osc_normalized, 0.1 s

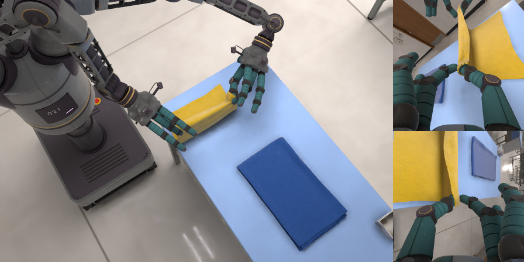R 502 377 921, 61 43 -67, 74 0 68, 0, tips 0 -14 232, 37 124 232, 0 14 236, -37 124 232. L 511 669 909, 39 -81 -43, -74 1 -68, 0, tips 0 14 232, 37 -125 232, 0 -13 236, -37 -124 232. Camera 1093 177 2396, -34 17 -93, 54 84 -5

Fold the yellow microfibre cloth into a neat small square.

[-0.064, 0.009, -0.034, -0.001, -0.052, -0.001, 1.00, 0.000, 0.000, 0.000, 0.000, 0.000, 0.000, 0.000, 0.000, 0.000, 0.000, 0.000, 0.000, -0.059, 0.007, -0.036, 0.001, -0.054, 0.003, 1.00, 0.000, 0.000, 0.000, 0.000, 0.000, 0.000, 0.000, 0.000, 0.000, 0.000, 0.000, 0.000]
